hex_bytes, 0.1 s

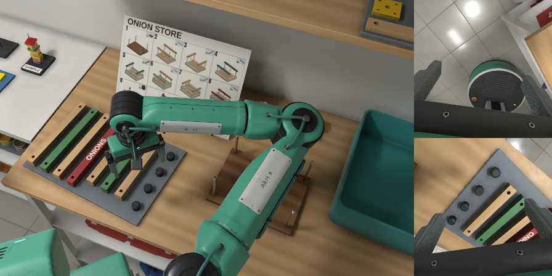R -153 859 529, 0 100 0, -91 0 -40, 110. L -703 849 521, 0 100 0, 91 0 40, 110. Base. Camera 1060, 2 81 58, 100 -2 0

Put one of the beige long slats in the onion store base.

7D681A7E48018068385D18008087FE800800800000800800800
